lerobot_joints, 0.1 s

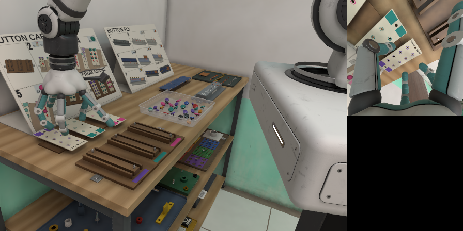R joints 17 47 95 1 39 -89, 601 -165 74, -1 1 -100, 32 95 1, 75, tips 0 -47 146, 112 -36 130, 26 36 146, -26 36 146, -112 -36 130. Torso joints 780. Base. Camera 264 410 393, 9 -91 -41, -99 -13 8
{"j1.pos": 17.3, "j2.pos": 47.0, "j3.pos": 94.7, "j4.pos": 0.8, "j5.pos": 38.8, "j6.pos": -89.1, "grip.pos": 47, "thumb_x.pos": 0.0, "thumb_y.pos": -47.2, "thumb_z.pos": 146.2, "index_x.pos": 111.9, "index_y.pos": -36.4, "index_z.pos": 129.9, "middle_x.pos": 26.2, "middle_y.pos": 35.8, "middle_z.pos": 146.3, "ring_x.pos": -26.2, "ring_y.pos": 35.8, "ring_z.pos": 146.3, "little_x.pos": -111.9, "little_y.pos": -36.4, "little_z.pos": 129.9, "t1.pos": 780.0, "forward.pos": 0.0, "left.pos": 0.0, "turn_left.pos": 0.0}

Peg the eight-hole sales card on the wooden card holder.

{"j1.pos": 17.3, "j2.pos": 47.5, "j3.pos": 94.6, "j4.pos": 0.7, "j5.pos": 38.0, "j6.pos": -89.1, "grip.pos": 47, "thumb_x.pos": 0.0, "thumb_y.pos": -45.9, "thumb_z.pos": 146.4, "index_x.pos": 112.9, "index_y.pos": -36.1, "index_z.pos": 129.4, "middle_x.pos": 26.5, "middle_y.pos": 36.8, "middle_z.pos": 146.2, "ring_x.pos": -26.6, "ring_y.pos": 36.8, "ring_z.pos": 146.2, "little_x.pos": -112.9, "little_y.pos": -36.1, "little_z.pos": 129.4, "t1.pos": 780.0, "forward.pos": 0.0, "left.pos": 0.0, "turn_left.pos": 0.0}
